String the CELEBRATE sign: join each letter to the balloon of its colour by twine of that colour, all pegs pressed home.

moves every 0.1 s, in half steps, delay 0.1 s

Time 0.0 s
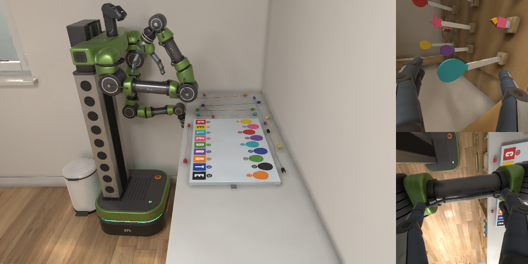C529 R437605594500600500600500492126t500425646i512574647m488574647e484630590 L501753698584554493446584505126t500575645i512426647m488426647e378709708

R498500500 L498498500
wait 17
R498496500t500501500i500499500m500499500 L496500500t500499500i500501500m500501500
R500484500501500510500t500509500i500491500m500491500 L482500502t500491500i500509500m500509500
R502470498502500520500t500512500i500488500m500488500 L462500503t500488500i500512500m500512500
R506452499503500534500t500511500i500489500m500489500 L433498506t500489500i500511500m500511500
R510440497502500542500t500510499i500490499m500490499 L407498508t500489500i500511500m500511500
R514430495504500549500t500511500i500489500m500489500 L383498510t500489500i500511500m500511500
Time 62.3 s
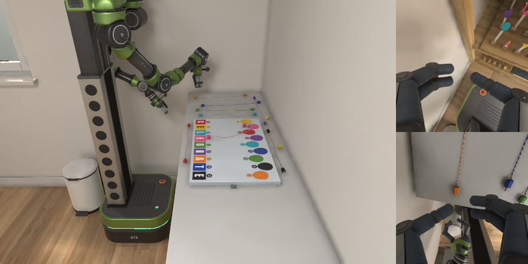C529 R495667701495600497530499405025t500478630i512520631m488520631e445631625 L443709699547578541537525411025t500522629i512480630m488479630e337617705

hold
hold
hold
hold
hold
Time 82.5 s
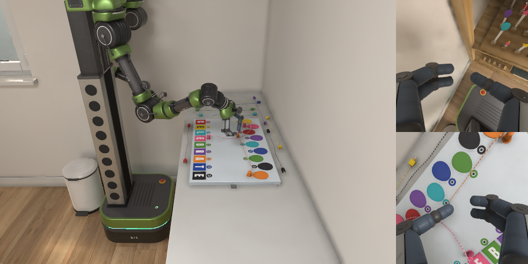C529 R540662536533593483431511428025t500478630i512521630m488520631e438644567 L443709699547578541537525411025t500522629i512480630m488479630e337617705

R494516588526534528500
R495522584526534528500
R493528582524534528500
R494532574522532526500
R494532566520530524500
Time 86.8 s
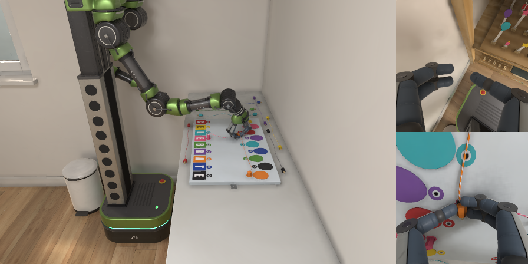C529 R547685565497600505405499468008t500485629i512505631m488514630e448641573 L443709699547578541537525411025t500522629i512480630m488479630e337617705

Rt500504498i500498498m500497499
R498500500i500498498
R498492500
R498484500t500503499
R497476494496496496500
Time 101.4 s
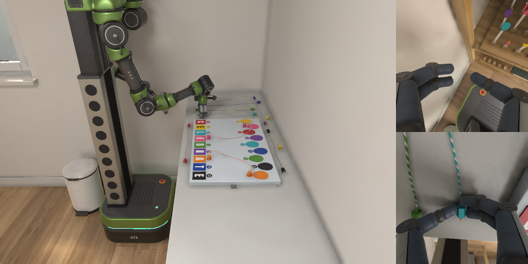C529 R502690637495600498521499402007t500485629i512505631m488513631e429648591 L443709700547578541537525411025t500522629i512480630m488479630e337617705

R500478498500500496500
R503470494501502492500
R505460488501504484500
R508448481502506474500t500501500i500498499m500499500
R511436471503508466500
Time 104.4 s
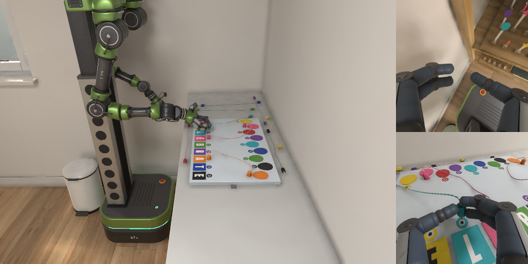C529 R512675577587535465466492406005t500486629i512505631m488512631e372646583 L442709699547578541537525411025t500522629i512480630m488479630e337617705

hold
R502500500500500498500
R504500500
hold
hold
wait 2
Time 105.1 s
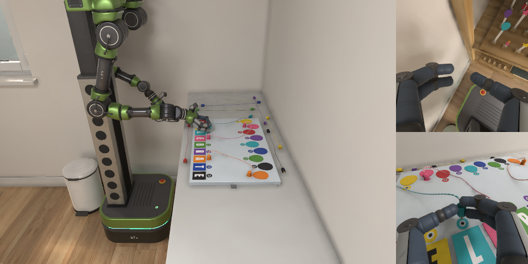C529 R513675577587534465465493406005t500486629i512505631m488512631e372646583 L442709699547578541537525411025t500522629i512480630m488479630e337617705

R496508500502500500500
R492514501504500500500
R492520499
R498518498
R502516498
R504512498
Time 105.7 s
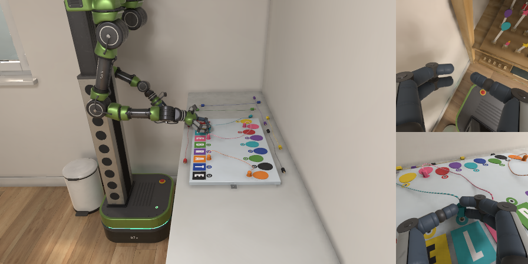C529 R512678577587535466465494406005t500486629i512505631m488512631e372646584 L442709699547578541537525411025t500522629i512480630m488479630e337617705

R504510498
R502506498
R496506500
R490506503
R486510505
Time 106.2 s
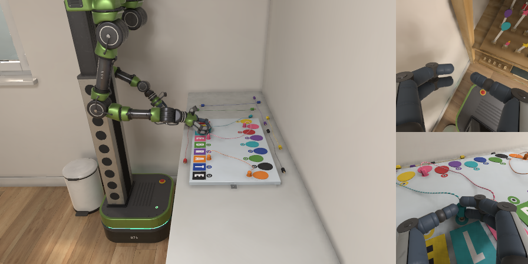C529 R512680577587535466465494406005t500486629i512505631m488512631e372646584 L442709700547578541537525411025t500522629i512480630m488479630e337617705

R485510507t500502499i500497498
R488512505t500503499
R490514505m500498499
R494514503i500497498
R496512502i500496498m500498499
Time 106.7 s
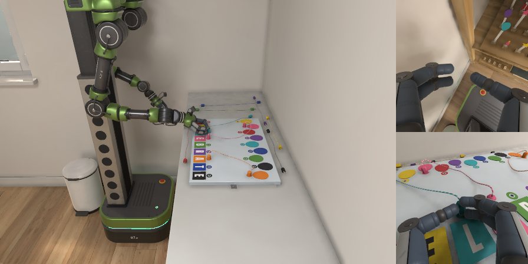C529 R510680578587534465465494406003t500487629i512504630m488510630e370645583 L442709700547578541537524411025t500522629i512480630m488479630e337617705

hold
hold
hold
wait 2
R500506500t500501499i500499499m500500499
R500500500500500500500t500497500i500507500m500505500
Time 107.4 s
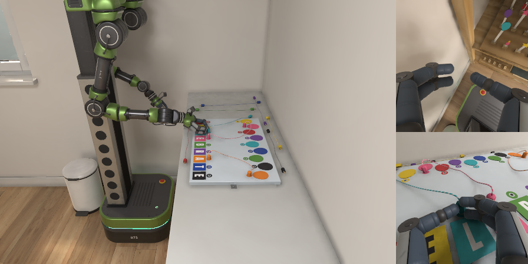C529 R509681578587534465465494406003t500487629i512504630m488510630e370645583 L442709700547578541537524411025t500522629i512480630m488479630e337617705

R500496500t500493501i500514501m500509501
R500488500500500502500t500492501i500515501m500510501
R506470505503498508500i500514501
R511454511506498519500i500507500
R522456520508498527500i500502500
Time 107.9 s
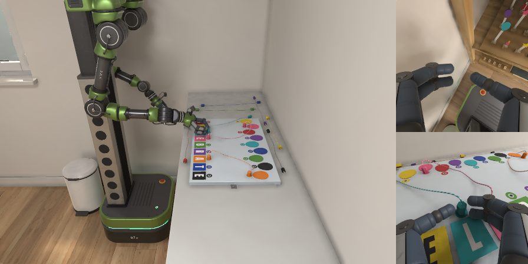C529 R510678578587536466466494406023t500479629i512520631m488519631e370645583 L443709699547578541537525411025t500522629i512480630m488479630e337617705

R530470527508500529500
R526494520506502523500
R519512512
R508526503
R502532498
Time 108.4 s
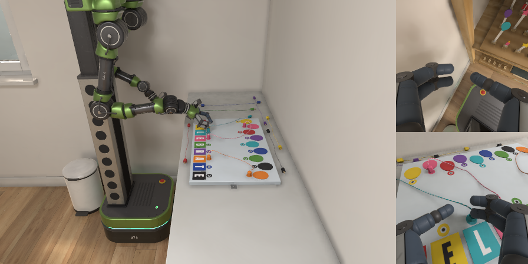C529 R514675582581550468467493406025t500479629i512520631m488520630e377647582 L443709699547578541537525411025t500522629i512480630m488479630e337617705

R501530494
R503530492m500502502
R501528492
R497526492m500504505
R494520497m500505506
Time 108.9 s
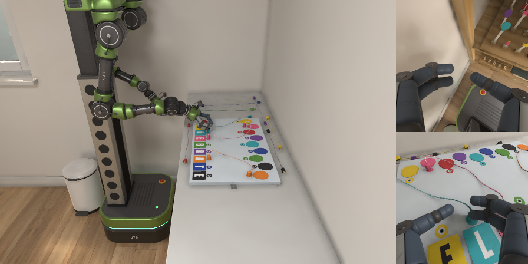C529 R514678581581550468467493406023t500479629i512520631m488517627e378647582 L442709700547578541537524411025t500522629i512480630m488479630e337617705

R494518503m500506507
R497518506m500507507
R501518506m500508507
R504520500m500508506
R504520496
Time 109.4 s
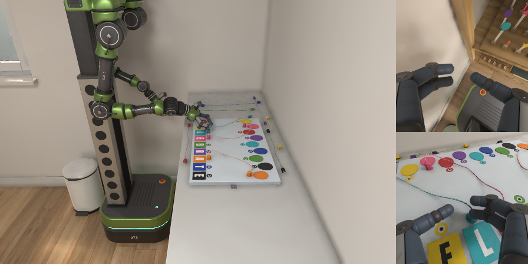C529 R514677582581549467467493406024t500479629i512520631m488519629e377647582 L442709700547578541537524411025t500522629i512480630m488479630e337617705

Rm500508506
hold
Rm500509507
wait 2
R502508498m500510508
R500498500500500500500m500511508
R492490503
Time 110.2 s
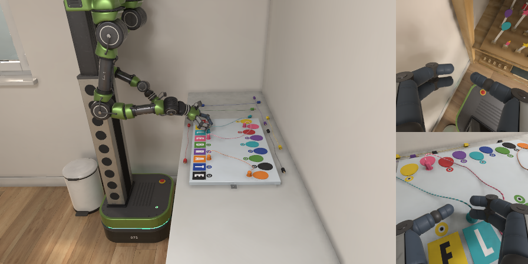C529 R513677582580550467467492406024t500479629i512520631m488519630e377647582 L442709700547578541537524411025t500522629i512480630m488479630e337617705

R484484505m500511507
R471472510
R465460511498498498500m500507502
R469456513490490497500m500496496
R481460512480482498500m500492494
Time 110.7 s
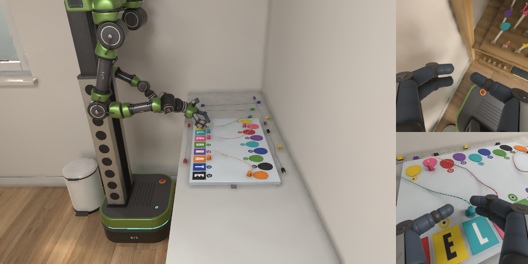C529 R509673583580550467467492406029t500479629i512520631m488529637e373646581 L443709699547578541537525411025t500522629i512480630m488479630e337617705

R495466512472474498500m500492495
R503470510466468497500
R509472511464466495500
R515474513462464495500
R519478516462462493500
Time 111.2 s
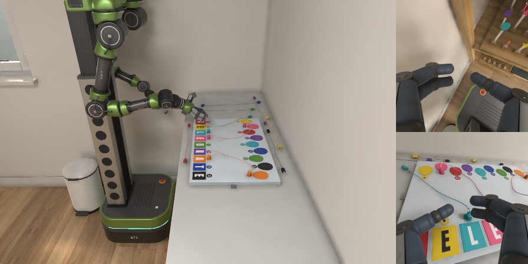C529 R509666586587542474484474405025t500479629i512520631m488521631e371645581 L443709699547578541537525411025t500522629i512480630m488479630e337617705

R524482518462462495500
R526486518462462495500
R530490519462462495500
R530494519464460495500
R532496519464460493500
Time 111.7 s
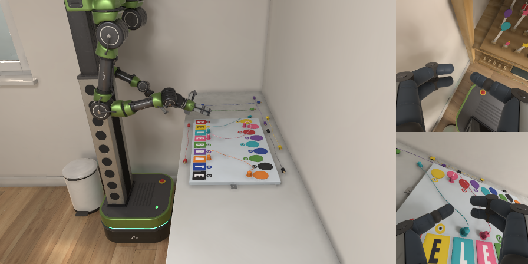C529 R513662590594533487506450413025t500479629i512520631m488521631e376647582 L442709700547578541537525411025t500522629i512480630m488479630e337617705

R533498517464460495500
R533498517464460495500
R532498519464460495500
R532500519464460493500
R532500519466460493500
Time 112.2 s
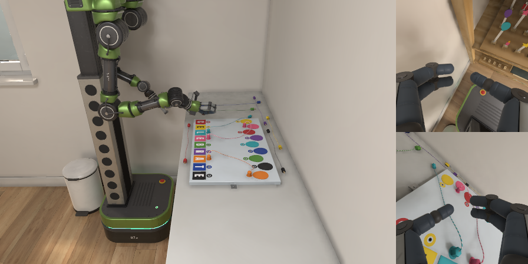C529 R520662594596528508526429435025t500479629i512520631m488521631e387650583 L443709699547578541537525411025t500522629i512480630m488479630e337617705

R535500517466460493500
R535500517466460495500
R535500517464460495500
R533500517464460495500
R533498517466460495500
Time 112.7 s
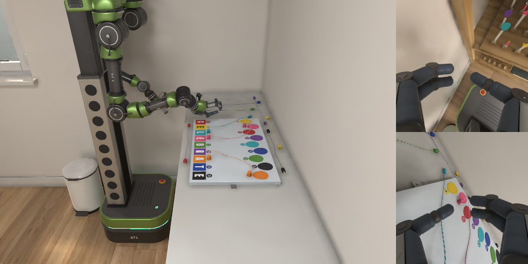C529 R526662598593528525536416459025t500479629i512520631m488521631e396651583 L443709699547578541537525411025t500522629i512480630m488479630e337617705

R533498517466460495500
R534498519466460495500
R534500519466460495500
R534498519466460493500
R534498519466460493500
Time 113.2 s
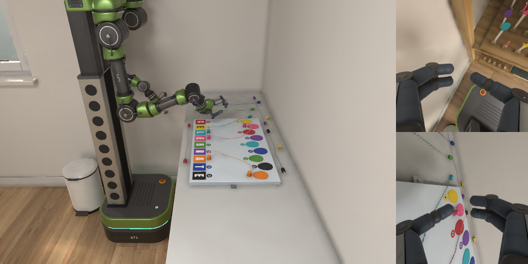C529 R534662602584533544540409493025t500479629i512520631m488521631e411651582 L443709699547578541537525411025t500522629i512480630m488479630e337617705

R533498517468460495500
R523498512476470496500
hold
R504498502494494499500
hold
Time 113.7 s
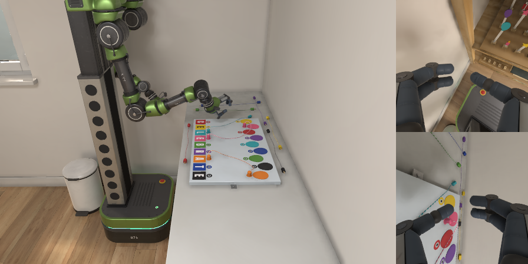C529 R538662605575538554537408513025t500479629i512520631m488521631e420650581 L443709699547578541537525411025t500522629i512480630m488479630e337617705

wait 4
R498500500
hold
R496500500
hold
hold
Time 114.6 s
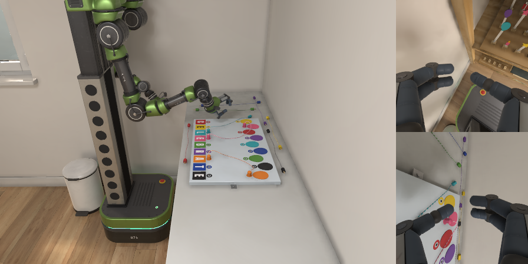C529 R538662605575538553537408513025t500479629i512520631m488521631e420650581 L443709699547578541537525411025t500522629i512480630m488479630e337617705

hold
R510498505490488499500
R521498510480474496500
R531498517472464496500
R534498519468460495500
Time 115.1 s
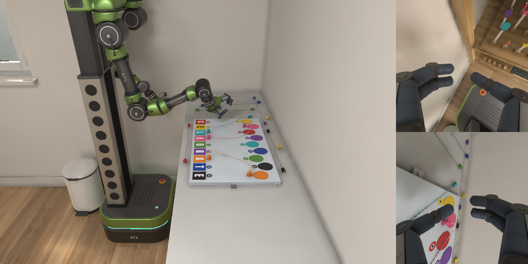C529 R540662606571541558534409524025t500479629i512520631m488521631e425649581 L443709699547578541537525411025t500522629i512480630m488479630e337617705

R534498521466460495500
R534498519466458495500
R532498519466458495500
R534498519466458495500
R534498521466460497500
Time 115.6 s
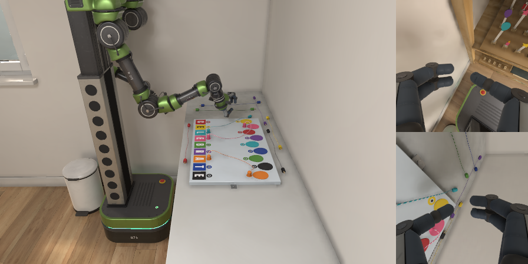C529 R546662610555553565520416551025t500479629i512520631m488521631e438646582 L443709699547578541537525411025t500522629i512480630m488479630e337617705

R534498521466460497500
R532500521466460497500
R532500521466458495500
R532502519466458495500
R532504521466458495500
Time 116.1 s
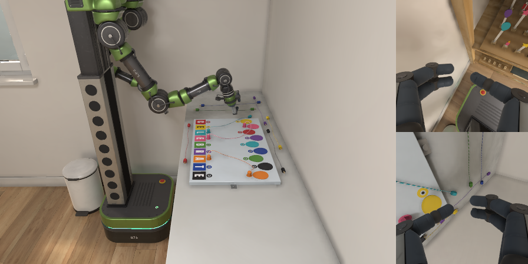C529 R553663614538567564500430572025t500479629i512520631m488521631e450640585 L443709700547578541537525411025t500522629i512480630m488479630e337617705

R532506519464460497500
R530506521464460497500
R530506521464460497500
R530508521466460497500
R530510521466460497500
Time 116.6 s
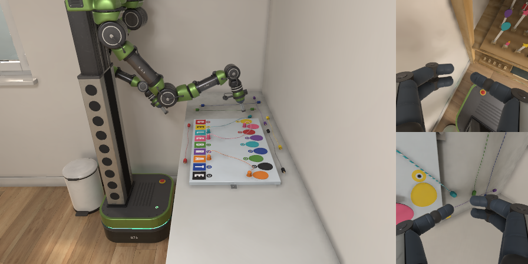C529 R558664618524579557480447582025t500479629i512520631m488521631e458635589 L443709700547578541537525411025t500522629i512480630m488479630e337617705

R528512519466460497500
R526514520466458497500
R526514518466458497500
R526516520466458497500
R526518518466460495500
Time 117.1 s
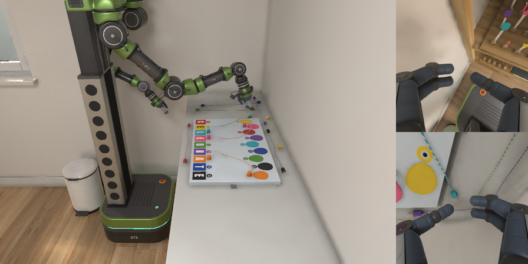C529 R565668622510591540453468583025t500479629i512520631m488521631e468627596 L443709700547578541537525411025t500522629i512480630m488479630e337617705

R524520518466460495500
R523520518466460497500
R523520518466458497500
R521522518466458497500
R519522516470462495500
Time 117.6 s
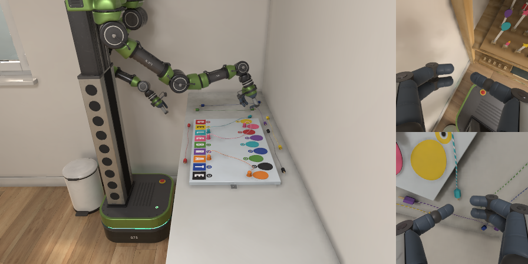C529 R569672625503598520431487571025t500479629i512520631m488521631e473620602 L443709700547578541537525411025t500522629i512480630m488479630e337617705

R517518514472466496500
R513516509478472498500
R509510509482478498500
R506506505488486499500
hold
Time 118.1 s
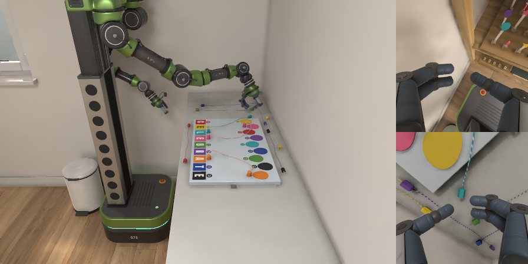C529 R572676627502600506419498558025t500479629i512520631m488521631e475616606 L443709700547578541537525411025t500522629i512480630m488479630e337617705

hold
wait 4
R496498498
hold
hold
hold
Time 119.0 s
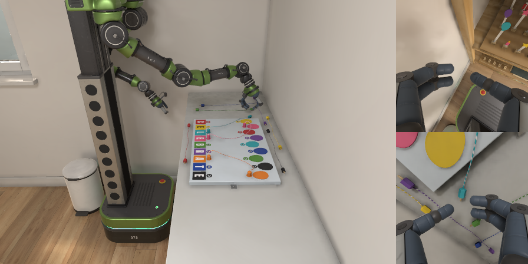C529 R572676627502600505418499557025t500479629i512520631m488521631e475616606 L443709700547578541537525411025t500522629i512480630m488479630e337617705

R494522495502504500500
R493546493502508500500
R493564493502510500500
R494564495
R496552498
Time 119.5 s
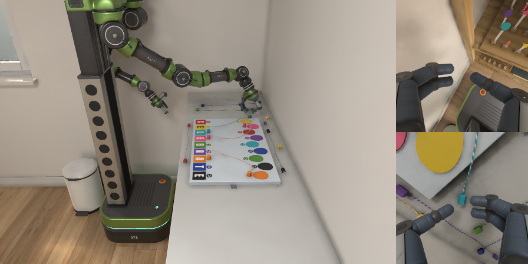C529 R572684626502600505420498560025t500479629i512520631m488521631e475615606 L443709700547578541537525411025t500522629i512480630m488479630e337617705

R498538498
R498524500
R498516500
hold
hold
